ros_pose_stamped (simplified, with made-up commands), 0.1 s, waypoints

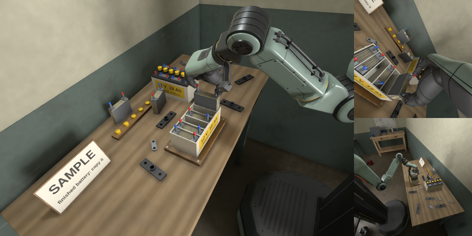R 495 99 162, -1 -40 -92, 100 -2 0, 45, tips 19 12 149, 20 98 150, 8 54 76, -14 51 67. Base. Camera 279 571 539, 42 -58 -70, -85 -52 -9
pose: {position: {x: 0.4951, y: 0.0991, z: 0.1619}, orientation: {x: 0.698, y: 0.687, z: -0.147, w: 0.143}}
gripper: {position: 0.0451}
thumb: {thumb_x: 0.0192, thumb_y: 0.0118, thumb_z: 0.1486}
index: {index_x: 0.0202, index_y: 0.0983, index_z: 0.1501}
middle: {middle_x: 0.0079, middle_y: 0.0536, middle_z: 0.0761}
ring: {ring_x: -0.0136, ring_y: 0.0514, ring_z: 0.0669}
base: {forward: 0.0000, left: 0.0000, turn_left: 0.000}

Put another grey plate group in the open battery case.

pose: {position: {x: 0.4951, y: 0.0993, z: 0.1556}, orientation: {x: 0.696, y: 0.690, z: -0.143, w: 0.140}}
gripper: {position: 0.0301}
thumb: {thumb_x: 0.0202, thumb_y: 0.0367, thumb_z: 0.1456}
index: {index_x: 0.0216, index_y: 0.0743, index_z: 0.1469}
middle: {middle_x: 0.0079, middle_y: 0.0533, middle_z: 0.0768}
ring: {ring_x: -0.0136, ring_y: 0.0505, ring_z: 0.0675}
base: {forward: 0.0000, left: 0.0000, turn_left: -0.001}
